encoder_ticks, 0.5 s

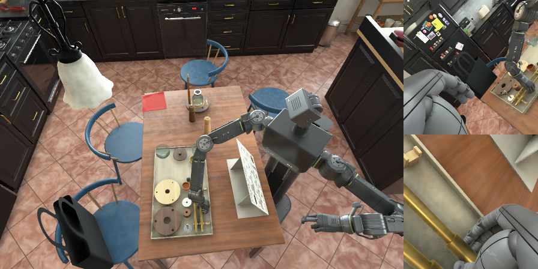R joints 70 35 -113 66 -70 50 61, 510 -225 27, 36 -14 -92, -68 64 -36, 19, tips 13 24 104, 18 55 105, 3 54 105, -11 54 102, -24 56 92. L joints 94 86 -57 118 128 -73 -19, 384 260 546, 13 -22 -97, -48 84 -26, 67, tips 13 1 105, 20 -79 105, 6 -79 105, -9 -34 55, -18 -33 50. Torso joints 812. Base. Camera 871 119 1516, -43 -39 -81, -68 74 0
2845,2443,757,2802,1251,2619,2743,19,13,24,104,18,55,105,3,54,105,-11,54,102,-24,56,92,3118,3026,1400,3396,3500,1221,1831,67,13,1,105,20,-79,105,6,-79,105,-9,-34,55,-18,-33,50,812,0,0,2048

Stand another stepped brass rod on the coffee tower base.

2845,2443,757,2802,1251,2619,2743,14,13,25,105,17,52,105,3,50,105,-11,49,102,-23,48,92,3117,3025,1400,3396,3499,1222,1831,67,13,1,105,19,-79,105,6,-79,105,-9,-34,55,-18,-33,50,812,0,0,2048
